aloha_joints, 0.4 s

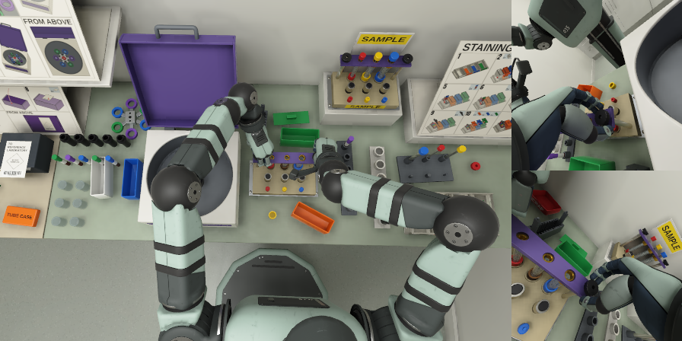R joints 137 12 49 115 54 5 13, 501 -81 141, -1 1 -100, 99 -11 -1, 32, tips 13 17 105, 20 61 106, 6 61 105, -8 34 55. L joints 122 6 26 67 -8 -85 -124, 500 87 140, 0 1 -100, 84 54 1, 31, tips 12 -17 104, 20 -61 106, 6 -61 105, -8 -34 55. Torso joints 666. Base. Camera 228 81 1036, 25 1 -97, 4 -100 0
[2.128, 0.110, 0.454, 1.176, -0.142, -1.475, -2.160, 0.39, 0.012, -0.017, 0.104, 0.020, -0.061, 0.106, 0.006, -0.061, 0.105, -0.008, -0.034, 0.055, 2.393, 0.205, 0.855, 2.004, 0.934, 0.086, 0.225, 0.39, 0.013, 0.017, 0.105, 0.020, 0.061, 0.106, 0.006, 0.061, 0.105, -0.008, 0.034, 0.055, 0.666, 0.000, 0.000, 0.000]

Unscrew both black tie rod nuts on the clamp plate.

[2.069, -0.065, 0.321, 0.992, -0.360, -1.732, -2.408, 0.39, 0.012, -0.017, 0.104, 0.020, -0.061, 0.106, 0.006, -0.062, 0.105, -0.008, -0.034, 0.055, 2.353, -0.027, 0.883, 1.818, 1.198, -0.154, 0.716, 0.40, 0.013, 0.017, 0.104, 0.020, 0.061, 0.106, 0.006, 0.061, 0.105, -0.008, 0.034, 0.056, 0.666, 0.000, 0.000, 0.000]
